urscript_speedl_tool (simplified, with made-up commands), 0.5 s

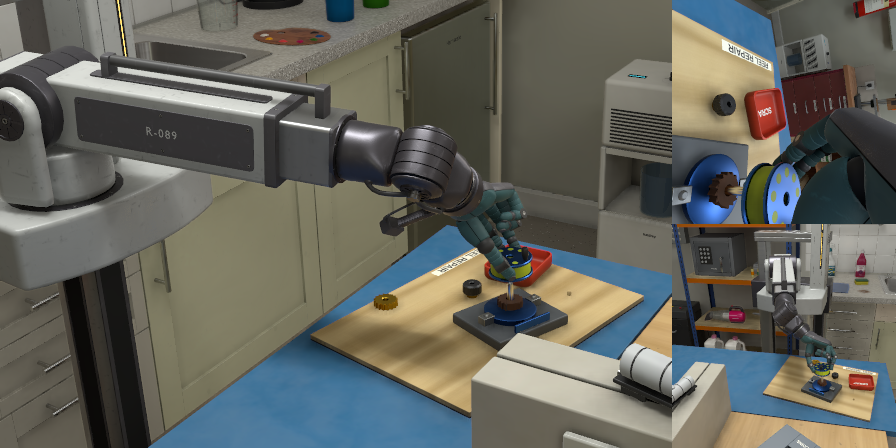R 190 644 1278, 53 84 -11, 18 1 98, 46, tips 15 15 122, 23 76 123, 6 76 123, -8 28 65, -17 31 57. Camera 751, -2 41 91, 100 6 0

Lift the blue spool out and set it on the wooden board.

speedl(in_tool([0.046, -0.139, -0.026, 0.14, 0.05, 0.21]), a=5)
rq_move(169)
set_thumb([0.000, 0.000, 0.000])
set_index([0.000, 0.000, 0.000])
set_middle([0.000, 0.000, 0.000])
set_ring([0.000, 0.000, 0.000])
set_little([0.000, 0.000, 0.000])
